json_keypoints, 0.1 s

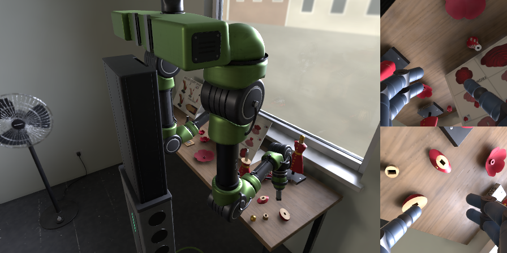R 467 -129 937, 35 23 -91, 57 72 40, 62, tips 0 -40 146, 12 39 146, -12 39 146. L 476 279 1033, 13 -11 -99, 64 77 0, 55, tips 0 37 145, 12 -35 147, -12 -35 147. Base. Camera -261 -643 1737, 41 77 -49, 88 -48 -2
{"right": {"points": [424.6, -156.4, 1046.1, 443.9, -158.4, 920.9, 490.5, -99.9, 953.7], "thumb": [0.0, -40.0, 145.6], "index": [11.5, 38.8, 146.5], "middle": [-11.5, 38.6, 146.4]}, "left": {"points": [460.2, 292.8, 1150.7, 500.0, 308.0, 1032.5, 451.7, 250.6, 1032.6], "thumb": [0.0, 36.8, 145.4], "index": [11.5, -35.4, 146.7], "middle": [-11.5, -35.3, 146.9]}, "base": [0.0, 0.0, 0.000]}

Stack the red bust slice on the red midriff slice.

{"right": {"points": [423.9, -163.9, 1023.6, 440.4, -162.5, 898.0, 506.4, -129.8, 933.6], "thumb": [0.0, -39.8, 145.6], "index": [11.5, 39.1, 147.2], "middle": [-11.5, 39.0, 147.2]}, "left": {"points": [460.4, 293.1, 1150.6, 500.3, 308.4, 1032.3, 451.7, 250.7, 1032.5], "thumb": [0.0, 36.6, 145.7], "index": [11.5, -34.9, 146.7], "middle": [-11.5, -34.8, 147.0]}, "base": [0.1, -0.1, 0.000]}
